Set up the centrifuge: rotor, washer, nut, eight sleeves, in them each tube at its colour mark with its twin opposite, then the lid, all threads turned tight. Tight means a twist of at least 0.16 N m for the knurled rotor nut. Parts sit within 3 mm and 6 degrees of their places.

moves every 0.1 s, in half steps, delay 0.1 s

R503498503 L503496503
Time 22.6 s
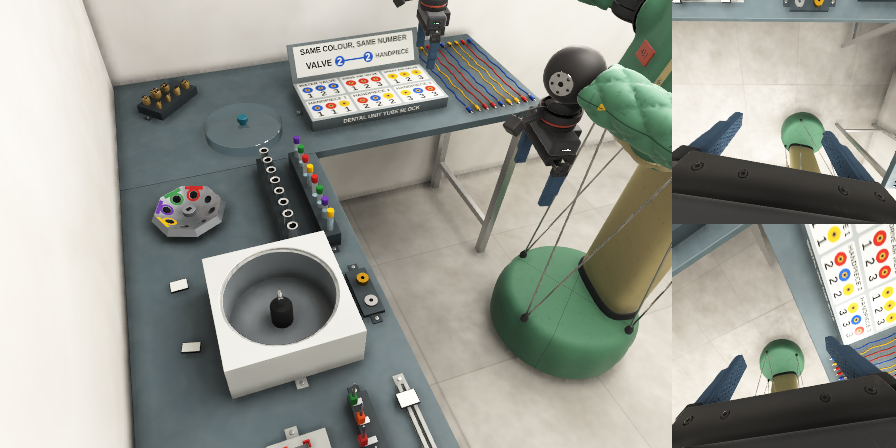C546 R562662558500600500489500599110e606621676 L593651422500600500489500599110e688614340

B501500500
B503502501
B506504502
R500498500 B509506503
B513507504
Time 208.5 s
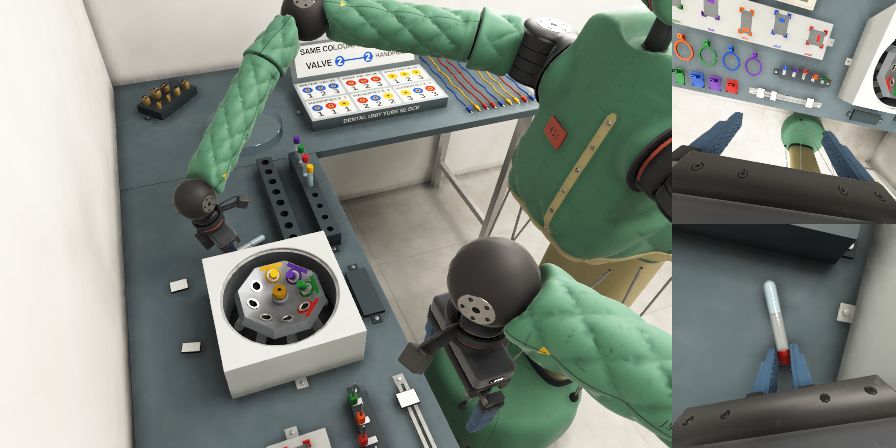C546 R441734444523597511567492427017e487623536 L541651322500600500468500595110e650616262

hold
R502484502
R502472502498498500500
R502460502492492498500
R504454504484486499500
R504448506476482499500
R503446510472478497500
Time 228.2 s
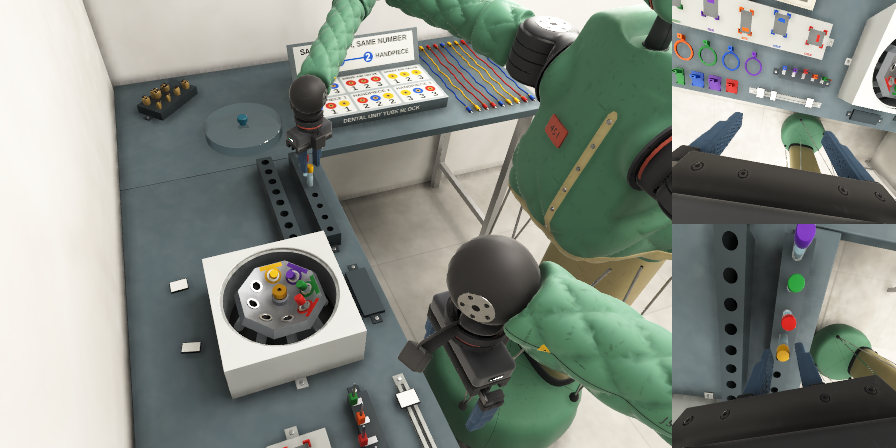C546 R486710500500600500575500566031e533631615 L541651323500600500469500595110e650616262

R502498500
R502498498
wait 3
R502498500500500500483
hold
hold
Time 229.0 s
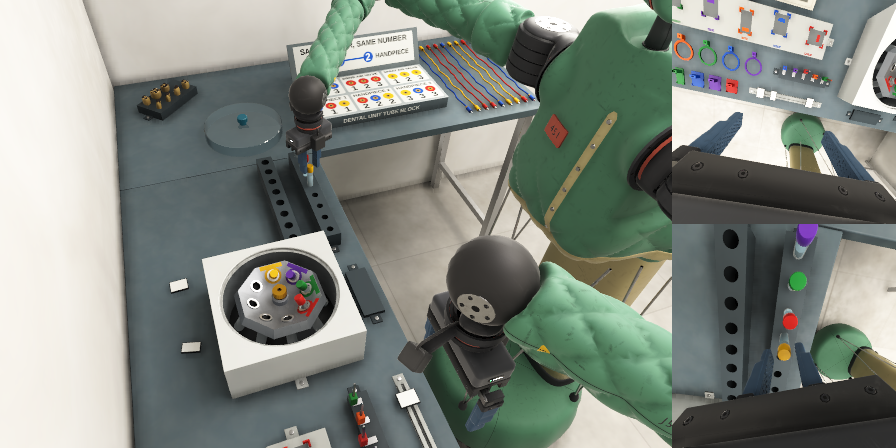C546 R486711499500600500575500566028e532631615 L541651323500600500469500595110e650616262

hold
hold
hold
R502490502
R502478502
R502456500
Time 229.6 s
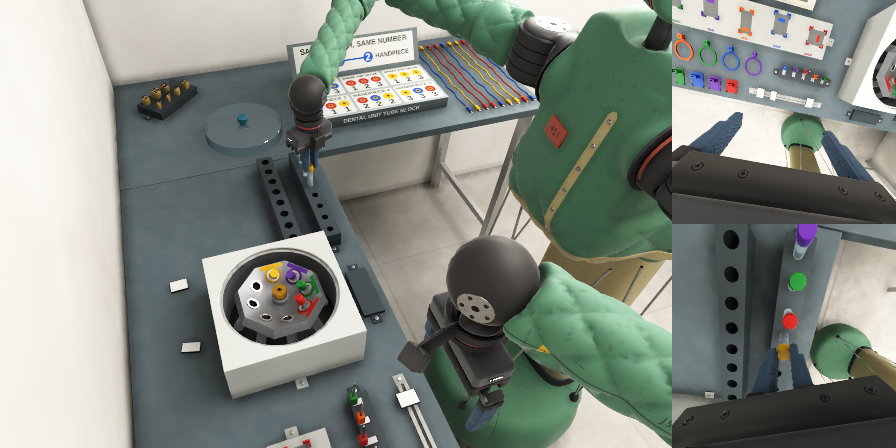C546 R486710499500600500575500566017e532631615 L541651323500600500469500595110e650616262

R502432500e498478498
R502414498e496470494
R500404494500498500500
R499412476496490500500
R497432446490478503500
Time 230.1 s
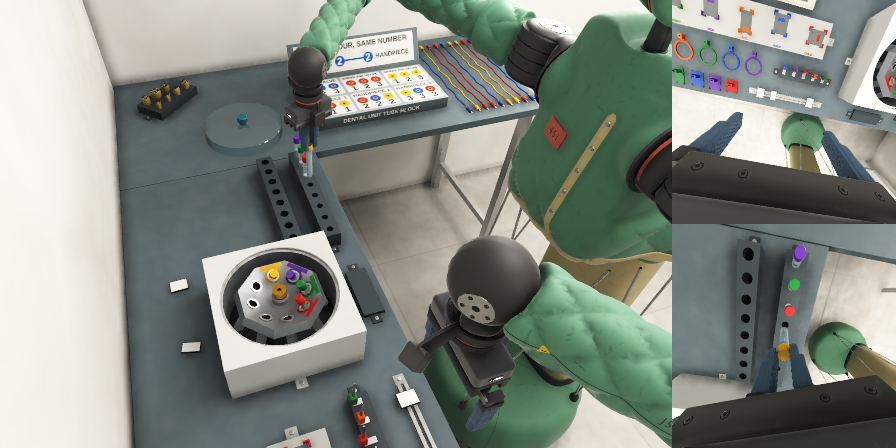C546 R486690498500600500574501567017e533626616 L541651323500600500468500595110e650617262

R494452422486470505500
R493468412484468505500
R495474410484466503500e447490449
R495474408482466505500e449486447
R495476412482466505500
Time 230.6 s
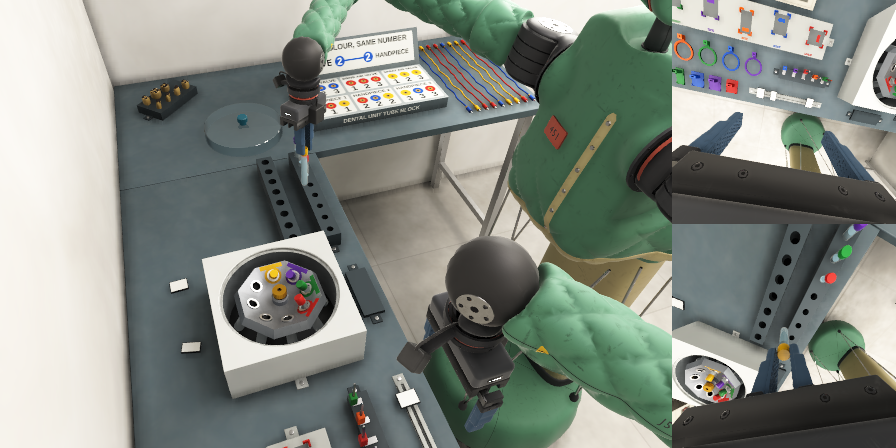C546 R484680475498599485550514585017e521621604 L540651322500600500469500595110e650616262

R497478412482466505500
R495480408484466505500
R491486402484466505500e446498433
R489490396484466505500
R488498392484468505500
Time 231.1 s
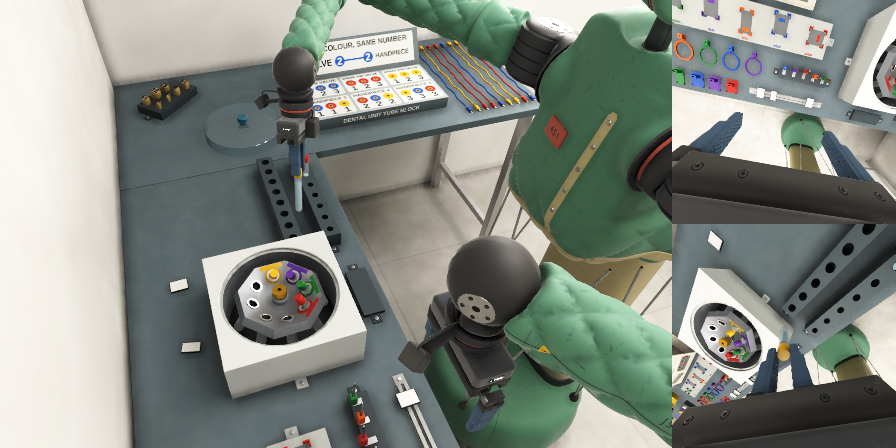C546 R482676452501596472524526593017e512621592 L541651322500600500469500595110e650616262

R486502391484468503500
R486502393482468503500e450518414
R486502391482468505500
R486502391484468505500
R486504391484468505500
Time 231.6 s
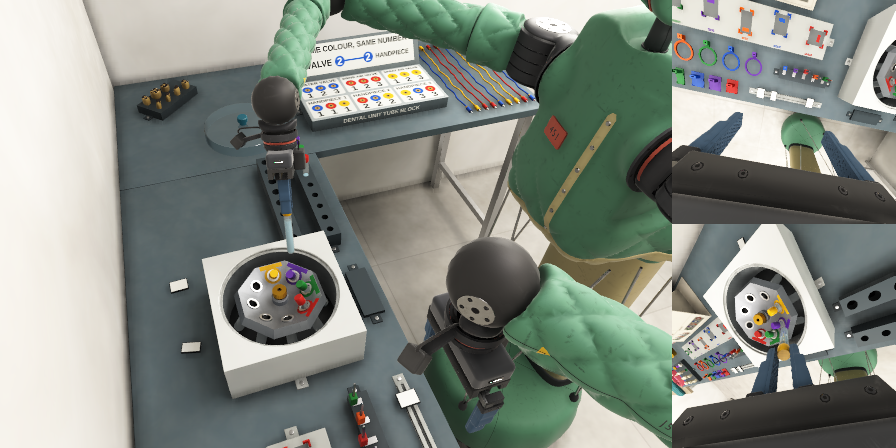C546 R478677423508592461495540592017e499623572 L541651322500600500468500595110e650616262

R486504393484468505500e461528402
R489512406484472505500
R494526428488480503500
R498536456492490502500
R501538480
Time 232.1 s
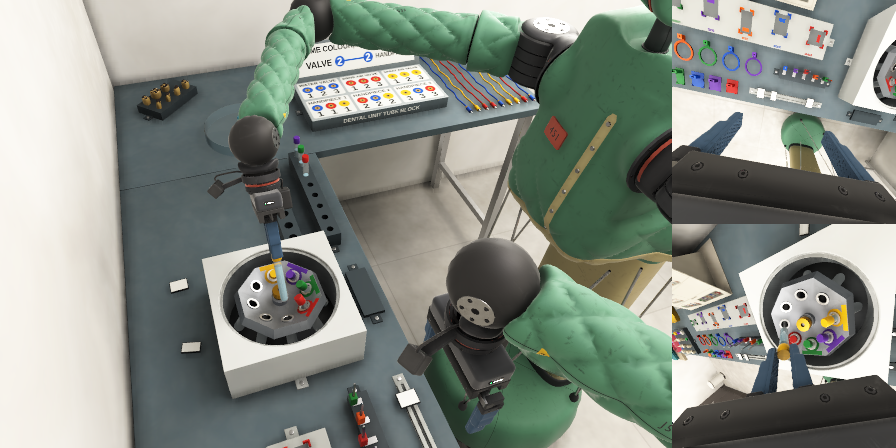C546 R475682398516587453473550583017e490631550 L541651322500600500468500595110e650616262

R502526496
R504512502500500500500
hold
hold
hold
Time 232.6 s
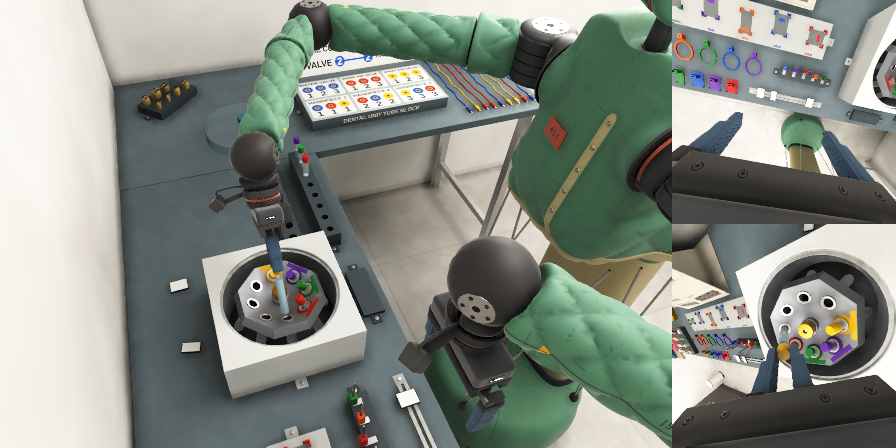C546 R475687396516587453472550582017e489634547 L541651322500600500469500595110e650616262

hold
R500496504
R500496506
hold
hold
R502496504
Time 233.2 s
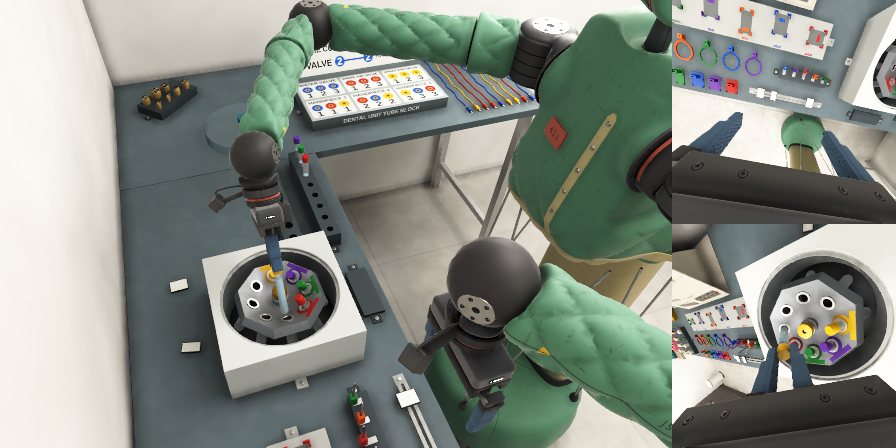C546 R475687397516587453472550582017e489634548 L541651322500600500468500595110e650616262

hold
R502498502
R504506498
R508518494498500498500
R509530487
R509542480e492522466
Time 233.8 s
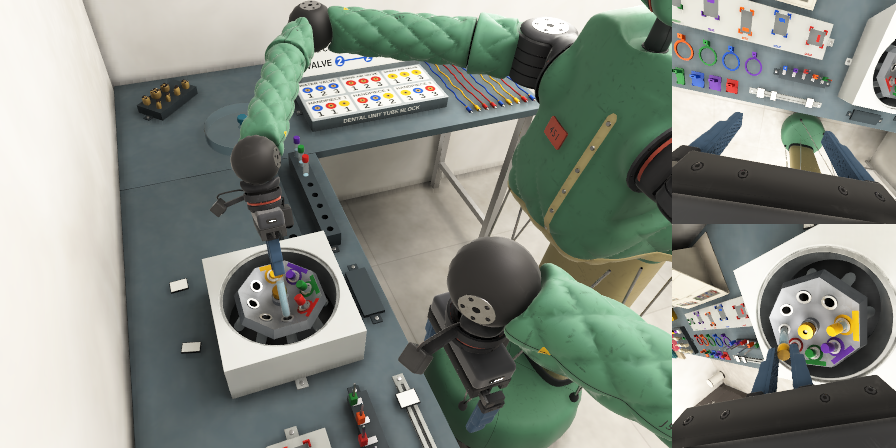C546 R476689395517586452473551582017e489636547 L541651322500600500468500595110e650616262

R511554471
R514562467
R515554471
R509536482
R506518492
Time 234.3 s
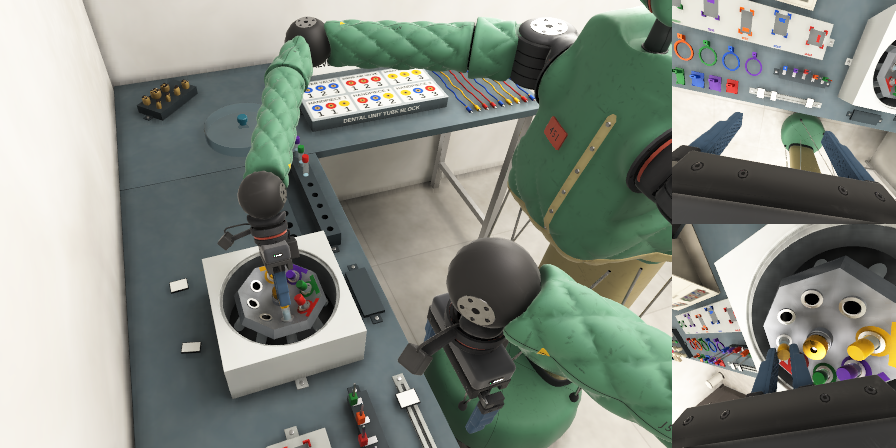C546 R479704387517586452473551582017e488643539 L541651322500600500469500595110e650616262

R504508498498500502510
R502502500500500500505
R500498502500500500500
hold
hold
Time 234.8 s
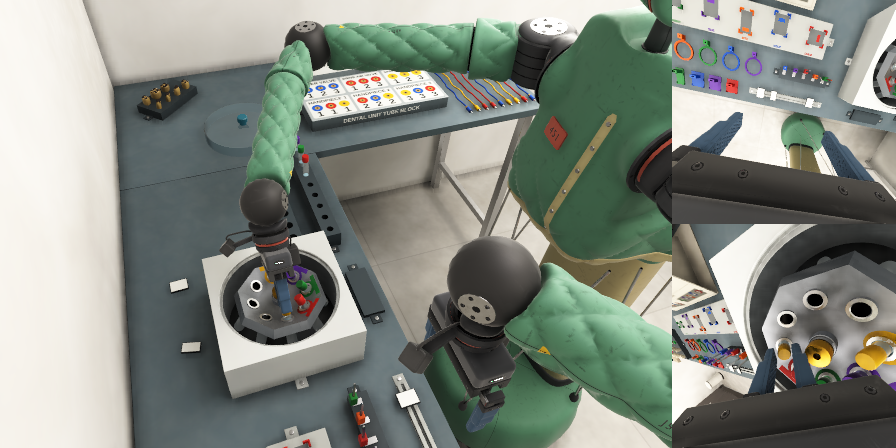C546 R479706387517586452472551582022e488644538 L541651322500600500469500595110e650616262

R502498502
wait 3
R499482510
R497466520500500500509
R496450534502504500500
R499446550504508500500
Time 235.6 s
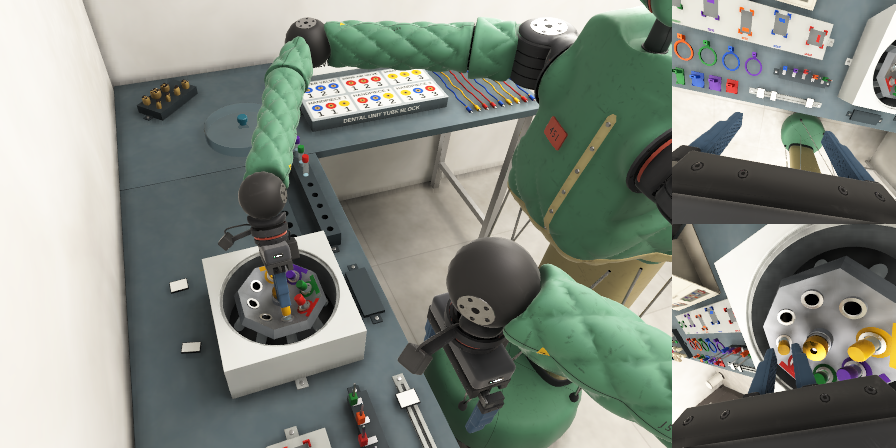C546 R478702389517586452473551582022e488642540 L541651322500600500469500595110e650616262

R500462580508518498500e513466557
R504486606512526495500
R504496618514528495500
R504502622514530495500
R504500618514530497500e532486580
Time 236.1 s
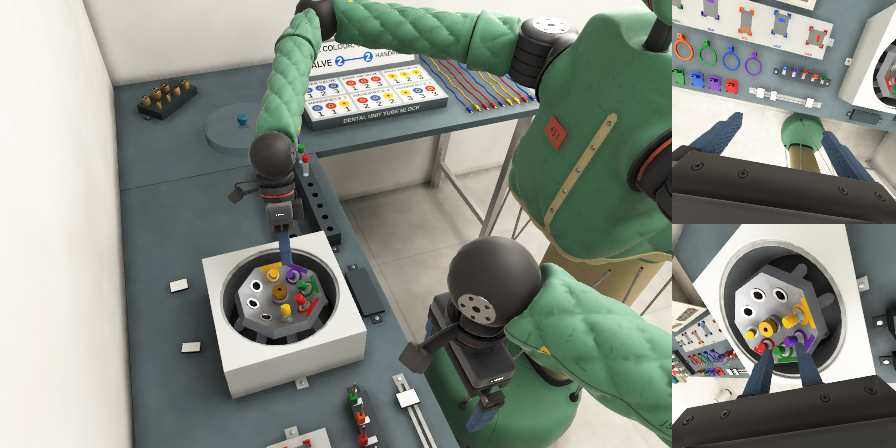C546 R479696413510590457491544590031e493634558 L541651323500600500469500595110e650616262

R504502620516530497500e536482578
R506502620516530495500e538486574
R506500618516530495500e542490576
R506500622516530495500e546490576
R506502620516530495500e548494574
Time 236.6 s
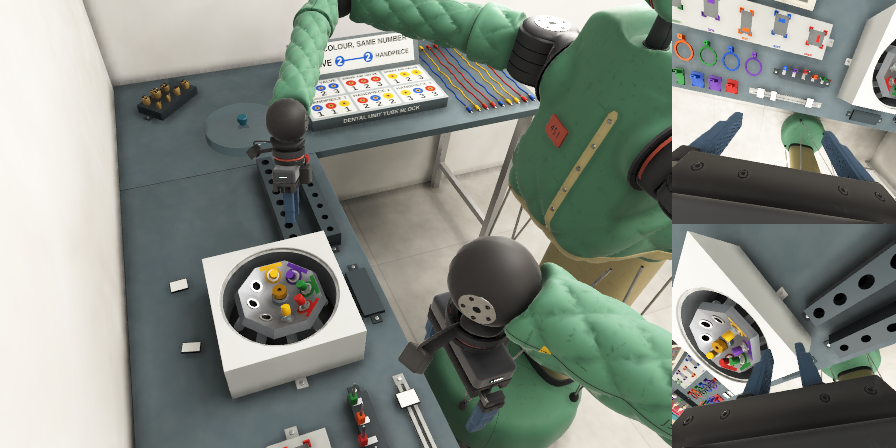C546 R480697443502595468517531593031e504630582 L541651322500600500469500595110e650616262

R504496620514530495500e552492571
R506502618514528495500e551496565
R506500622516530497500
R508498618516530497500
R508500620516530495500
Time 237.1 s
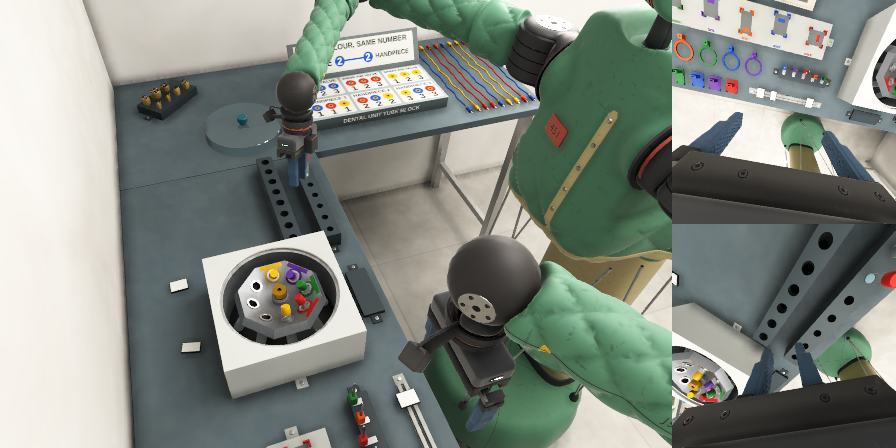C546 R481698475498598480544518588031e520628603 L541651323500600500469500595110e650615262

R506500618514530495500
R506500620516530495500
R508504614516528497500
R507514588514526497500
R505526554512524497500e512502507
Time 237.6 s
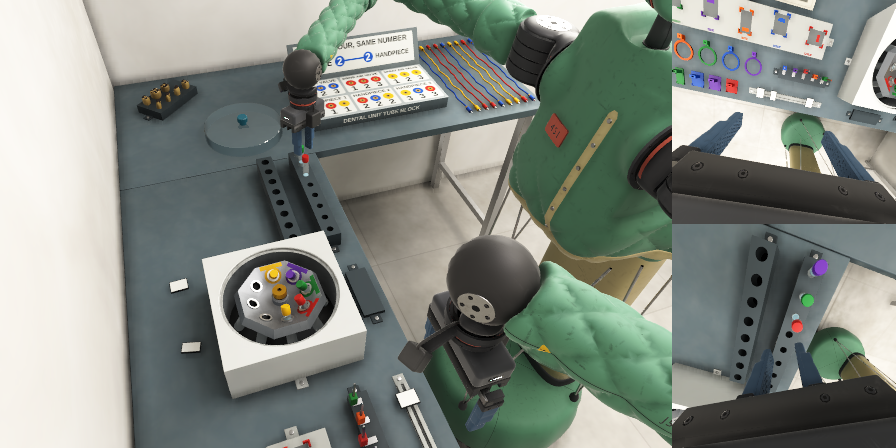C546 R483699506499600494568505573031e541630622 L541651323500600500468500595110e650616262

R501536526510518497500e489498491
R500542508508514498500e479504485
R502540500
R502532500
R504516502
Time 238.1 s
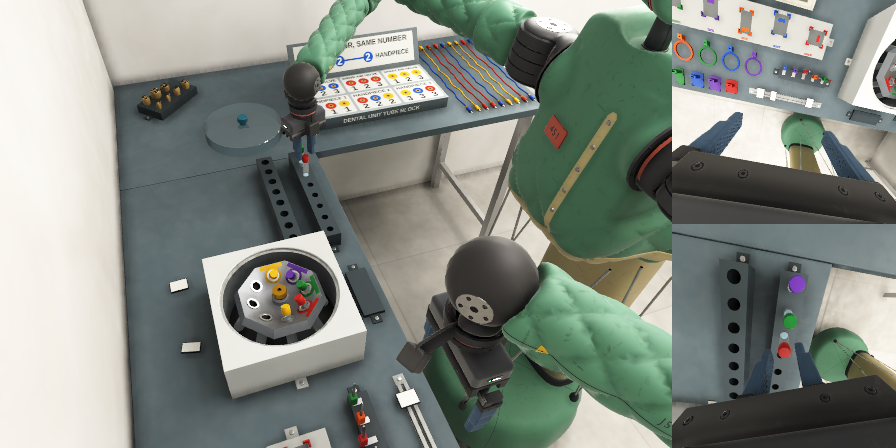C546 R483709510500600500575500566031e540631621 L540651323500600500469500595110e650616262

R504502500
hold
hold
hold
hold
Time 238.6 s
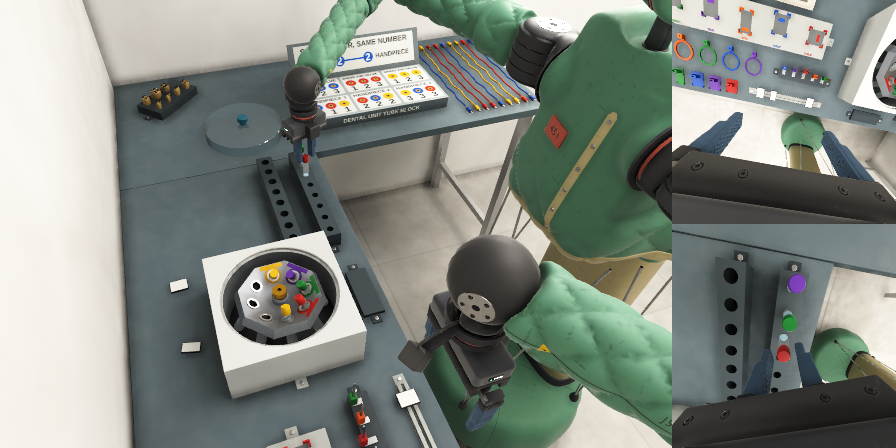C546 R483710510500600500575500566031e539632621 L541651323500600500469500595110e650616262

R502498498
hold
hold
R502496498
hold
hold
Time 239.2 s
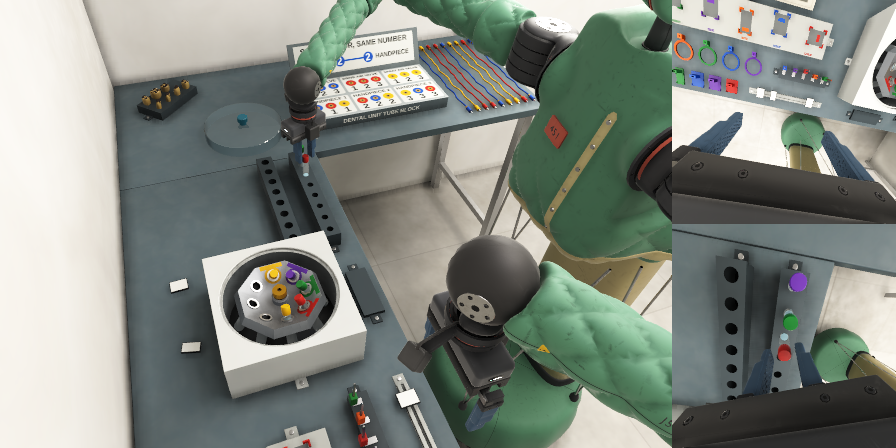C546 R483710509500600500575500566031e539632620 L541651323500600500469500595110e650616262

R502498502500500500483
hold
hold
hold
hold
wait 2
